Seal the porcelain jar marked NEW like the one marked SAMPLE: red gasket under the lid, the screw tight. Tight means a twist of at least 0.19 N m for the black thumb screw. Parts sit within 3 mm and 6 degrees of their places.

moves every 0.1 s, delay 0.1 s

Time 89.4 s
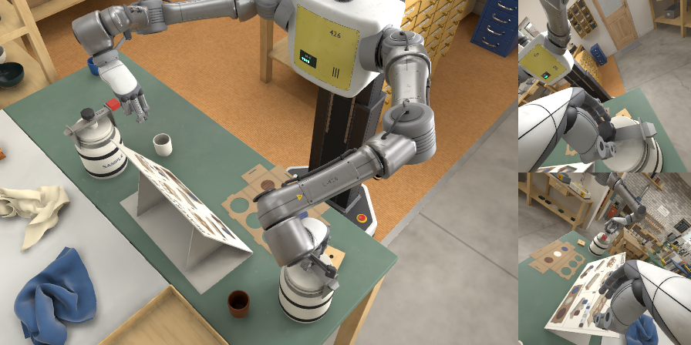C551 R418716482501600500562499422035t514526634i525577636m507576636r489543571e417702577 L532736381501600499470500405040t514479634i526423635m507422635r489453560e583670416

L502500501501443501500t500500501r500501506
L502500501501443501500i499500500m500500501r500501506e555500498
L502500502500443502500t500499500i500501500m500501500
L502499501500443502500r500501504
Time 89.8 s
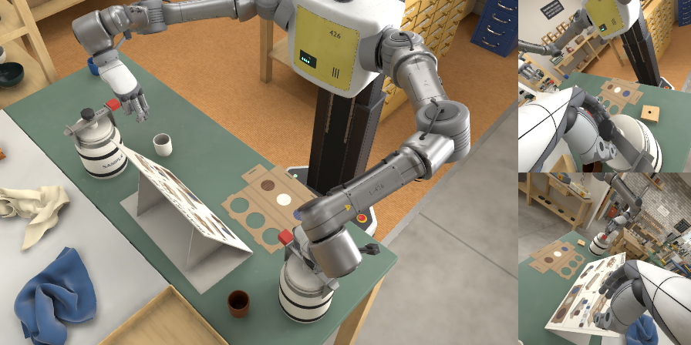C551 R418715482501600500562499422035t514526634i525577636m507576636r489543571e417702577 L532736381502600499551498414046t513480634i525418635m507417635r489455568e606667415

L501499502500443502500m500501500r500501502
L500499502500445502500e542477516
L500500502500450502500
L500500502499455502500
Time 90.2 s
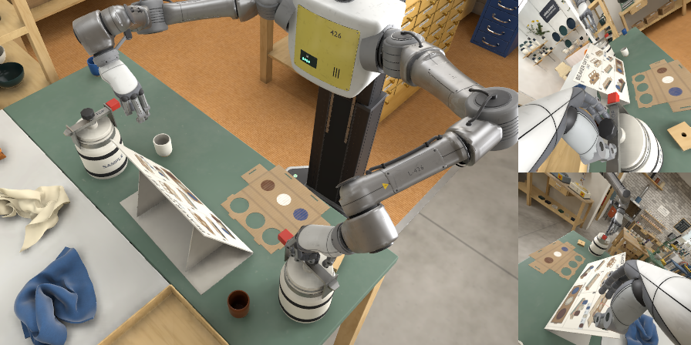C551 R419715482501600500562499422035t514526634i525577636m507576636r489543571e417703577 L532736381502600500598498478045t514480634i526418635m507418635r489456571e624658421

L500500502499462502500e505469514
L500500503499469502500
L500500503499473501500
L500500503500475500500e495486506
